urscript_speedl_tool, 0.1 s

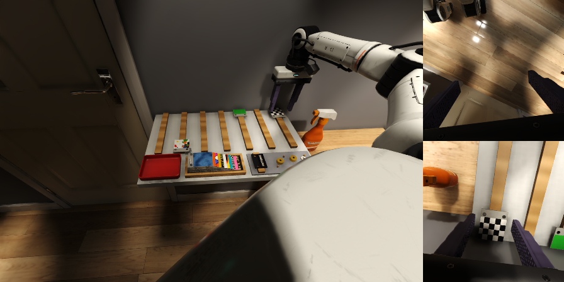R 292 410 592, 0 100 -1, -100 0 -6, 68. L -404 207 15, 0 100 0, -76 0 -65, 128. Base. Head -40 46. Camera 462, 0 72 70, 100 0 0

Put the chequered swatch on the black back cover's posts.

speedl(in_tool([0.000, 0.000, 0.000, 0.00, 0.00, 0.00]), a=5) # right
rq_move(119) # right
speedl(in_tool([0.000, 0.000, 0.000, 0.00, 0.00, 0.00]), a=5) # left
rq_move(0) # left
set_base([0.000, 0.000, 0.00])
set_head([0.00, 0.00])
